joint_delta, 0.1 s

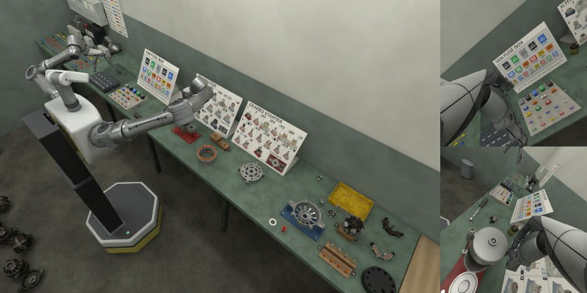R joints 105 69 -115 88 -27 51 108, 627 -196 229, 0 -1 -100, 15 99 -1, 0, tips 18 40 122, 20 60 122, 7 48 67, -11 47 60. L joints -10 85 43 138 87 -89 42, 433 457 305, 0 0 -100, -100 0 0, 104, tips 9 10 133, 25 -112 135, 6 -113 135, -11 -113 131. Torso joints 703. Base. Camera -165 -1180 1254, 49 43 -76, 68 -74 2

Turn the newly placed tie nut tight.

R501505501509498496502500t500499500i500500500m500500500r500499500 L500499503502501498500500 B500500500
